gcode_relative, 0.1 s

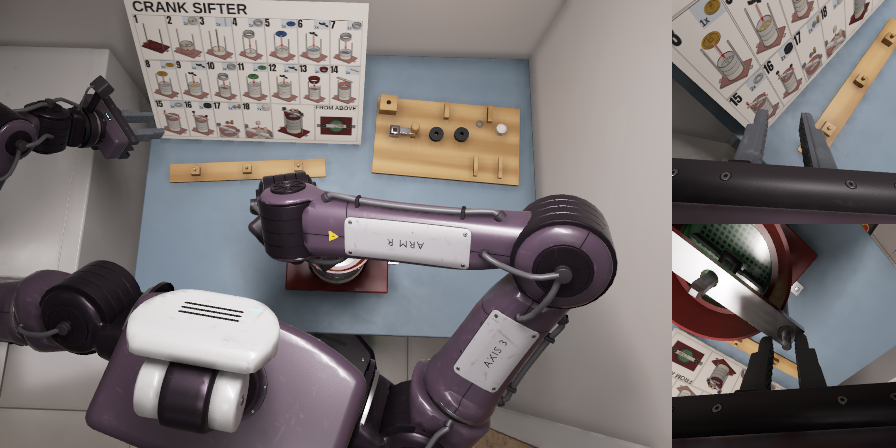R 293 52 218, 6 12 -99, -89 45 0, 20. L 401 377 126, 52 -36 -78, -57 -82 0, 29. Base. Camera 115 -102 1109, 22 9 -97, 35 -94 0

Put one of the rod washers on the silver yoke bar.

T1 G91 G1 X-1.0 Y0.1 Z3.9 A0.0 B0.0 C0.0 S19.8
T2 G91 G1 X0.3 Y0.1 Z-0.2
